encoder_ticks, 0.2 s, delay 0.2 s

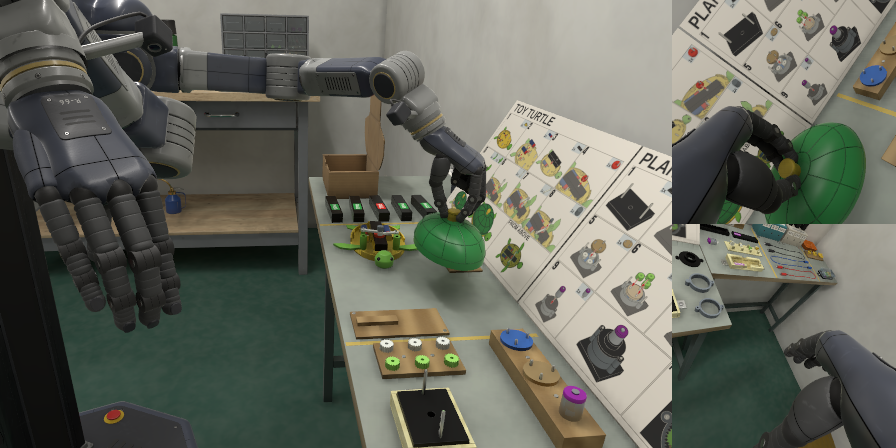R joints -31 81 55 105 -65 -97 -35, 494 -316 245, 0 0 -100, 89 -45 0, 96, tips 15 -12 123, 21 106 124, 4 106 125, -13 107 122, -28 104 102. L joints 30 87 -81 59 64 -62 30, 701 206 138, 1 0 -100, -100 2 -1, 10, tips 16 -32 124, 24 -58 125, 6 -56 126, -10 -43 56, -22 -41 51. Torso joints 495. Camera 755 -599 436, -28 88 -38, 95 32 3
1690,2970,2673,3248,1309,945,1653,96,15,-12,123,21,106,124,4,106,125,-13,107,122,-28,104,102,2394,3032,1124,2718,2778,1338,2394,10,16,-32,124,24,-58,125,6,-56,126,-10,-43,56,-22,-41,51,495

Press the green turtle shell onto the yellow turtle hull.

1690,2968,2674,3248,1310,947,1654,96,15,-12,123,21,106,124,4,106,125,-13,107,122,-28,104,102,2617,3009,1125,2950,2807,1318,2358,0,17,-47,119,23,-50,122,6,-49,123,-10,-43,56,-21,-41,51,495
